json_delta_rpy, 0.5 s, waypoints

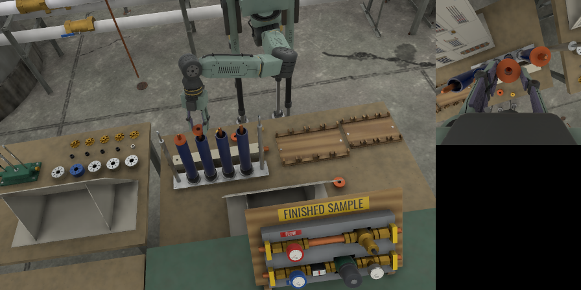R 719 -344 1035, 23 -8 -97, -35 -94 -1, 44. Base. Camera 1563 -223 2007, -61 -5 -79, 10 99 -13

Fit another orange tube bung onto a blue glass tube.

{"arm": {"position": {"x": -1.4, "y": -0.2, "z": -34.1}, "rotation": {"roll": 0.0, "pitch": 0.1, "yaw": 0.0}, "grip": 0.30}}
